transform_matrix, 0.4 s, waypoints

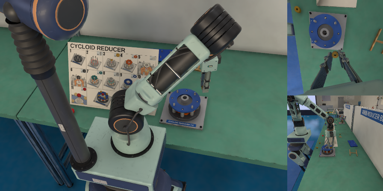R 399 -208 132, 0 -1 -100, 94 33 0, 24. Base. Camera -479 -244 1024, 64 23 -74, 25 -96 -8
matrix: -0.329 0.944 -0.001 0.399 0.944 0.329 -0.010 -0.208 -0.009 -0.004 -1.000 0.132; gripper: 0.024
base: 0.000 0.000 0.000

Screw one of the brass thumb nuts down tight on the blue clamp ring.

matrix: -0.720 0.694 -0.004 0.393 0.694 0.720 -0.003 -0.111 0.001 -0.005 -1.000 0.134; gripper: 0.016
